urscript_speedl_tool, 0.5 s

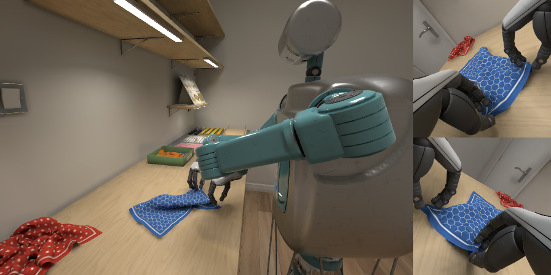R -32 409 826, 0 97 -23, -64 -18 -75, 16, tips 15 32 124, 21 62 125, 4 62 125. L 50 409 728, -12 99 10, 91 7 41, 16, tips 15 -31 124, 21 -62 125, 4 -63 125. Base. Camera 1220, 0 22 98, 100 -1 0

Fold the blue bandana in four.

speedl(in_tool([0.002, -0.005, -0.012, 0.00, 0.00, 0.00]), a=5) # right
rq_move(183) # right
set_thumb([0.000, -0.008, 0.000]) # right
set_index([0.000, 0.008, 0.000]) # right
set_middle([0.000, 0.007, 0.000]) # right
speedl(in_tool([0.001, 0.008, -0.013, 0.00, 0.00, 0.00]), a=5) # left
rq_move(183) # left
set_thumb([0.000, 0.008, 0.000]) # left
set_index([0.000, -0.007, 0.000]) # left
set_middle([0.000, -0.008, 0.000]) # left
set_base([0.000, 0.000, 0.000])
